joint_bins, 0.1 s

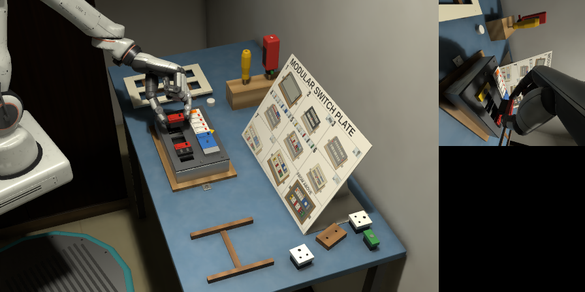R joints -9 9 134 -99 63 61, 502 -144 127, -22 -68 -70, 94 -34 3, 23, tips 21 35 177, 22 96 178, 9 64 89, -15 60 80, -31 59 73. Torso joints 496. Base. Camera -160 -1231 1155, 45 59 -67, 79 -61 -1

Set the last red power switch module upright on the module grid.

128 129 128 127 128 130 14 128 128 128 128 128 128 128 128 128 128 128 128 128 128 128 128 128 128 128
